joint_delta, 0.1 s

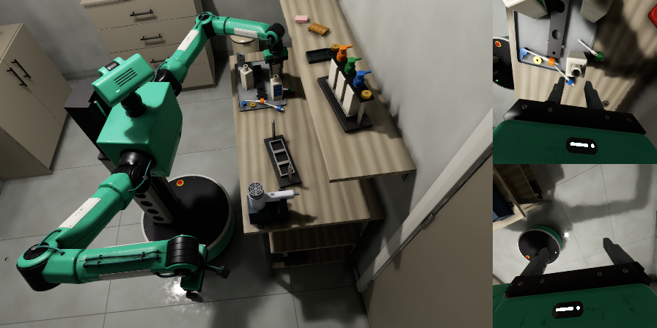R joints 18 116 -7 105 117 -95 10, 403 -564 332, 0 0 -100, 0 -100 0, 110. L joints 112 73 -106 97 -83 94 -50, 548 496 197, 0 -1 -100, 96 28 0, 40. Torso joints 528. Base. Camera 650 -773 1250, -15 55 -82, 99 11 -10

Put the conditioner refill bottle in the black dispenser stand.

L497503501491497500502500 B500500500
